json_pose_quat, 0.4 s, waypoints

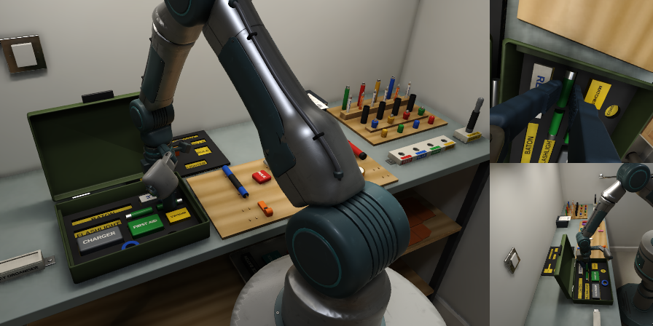R 526 116 885, -11 -4 -99, -99 -4 11, 17. Base. Camera -265 309 1572, 73 -37 -57, -44 -90 2
{"arm": {"position": [0.526, 0.116, 0.885], "rotation": [0.050, 0.719, -0.692, -0.026], "gripper": 0.017}, "base": [0.000, 0.000, 0.000]}

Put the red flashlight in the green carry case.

{"arm": {"position": [0.526, 0.113, 0.904], "rotation": [0.048, 0.720, -0.692, -0.025]}}
